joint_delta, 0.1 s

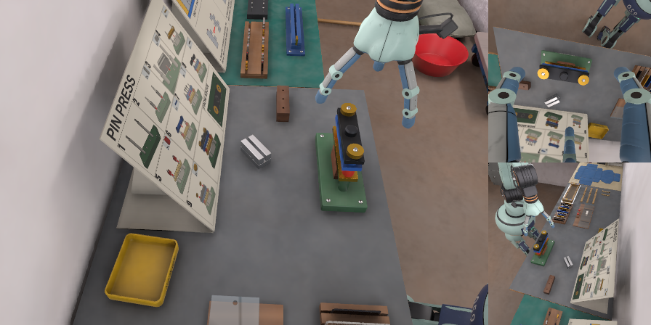R joints 23 -3 101 5 72 -114, 364 -146 244, 0 0 -100, 0 100 0, 142, tips 0 -82 147, 71 41 147, -71 41 147. Torso joints 155. Base. Camera 356 408 689, 25 -58 -78, -92 -39 0

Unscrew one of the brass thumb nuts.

R501500499500502509500t500501500i499500500m501500500 B500500500
